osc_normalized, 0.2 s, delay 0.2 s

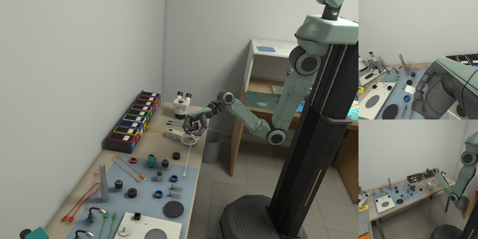R 576 83 1017, 23 71 -67, 95 -32 -1, 0, tips 22 46 129, 25 64 131, 8 54 76, -13 52 67. Base. Camera 779 1129 1745, -11 -85 -52, -99 9 6

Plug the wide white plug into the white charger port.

[0.032, 0.025, 0.333, 0.139, -0.049, 0.007, 1.00, 0.000, 0.000, 0.000, 0.000, 0.000, 0.000, 0.000, 0.000, 0.000, 0.000, 0.000, 0.000, 0.000, 0.000, 0.000]
